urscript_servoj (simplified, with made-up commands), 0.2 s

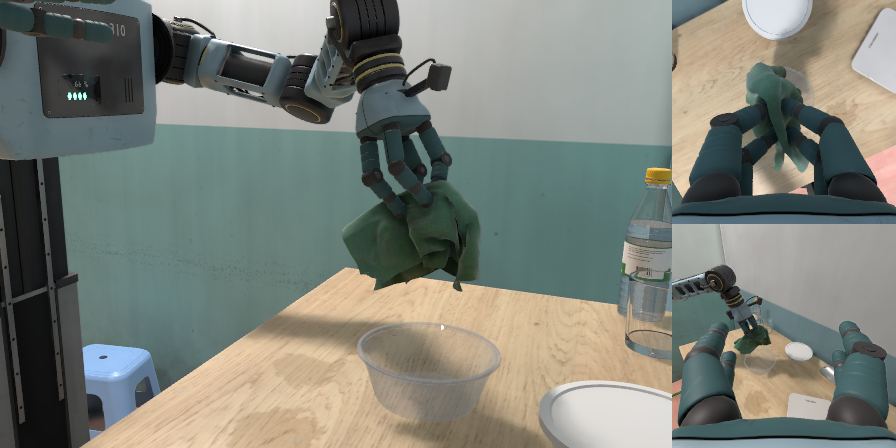R joints -1 36 48 125 -75 76 -128, 433 -338 420, 73 68 -7, 68 -72 11, 112, tips 19 -66 131, 19 66 131, -19 66 131, -19 -66 131. L joints 74 7 -64 74 -125 88 -60, 591 -35 232, 36 -19 -91, -46 -89 0, 0, tips 19 3 130, 19 -13 131, -19 -9 131, -19 8 131. Torso joints 809. Camera 755 -689 352, -36 91 -22, 93 37 1
right: servoj([-0.0100, 0.6230, 0.8325, 2.1772, -1.3094, 1.3239, -2.2287])
right: rq_move(0)
right: set_thumb([0.019, -0.066, 0.131])
right: set_index([0.019, 0.066, 0.131])
right: set_middle([-0.019, 0.066, 0.131])
right: set_ring([-0.019, -0.066, 0.131])
left: servoj([1.2993, 0.1302, -1.1087, 1.2961, -2.1826, 1.5275, -1.0441])
left: rq_move(255)
left: set_thumb([0.019, 0.003, 0.130])
left: set_index([0.019, -0.013, 0.131])
left: set_middle([-0.019, -0.009, 0.131])
left: set_ring([-0.019, 0.008, 0.131])
set_torso([0.809])

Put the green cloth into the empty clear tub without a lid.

left: set_thumb([0.019, -0.007, 0.126])
left: set_index([0.019, 0.005, 0.123])
left: set_middle([-0.019, 0.009, 0.123])
left: set_ring([-0.019, -0.010, 0.122])
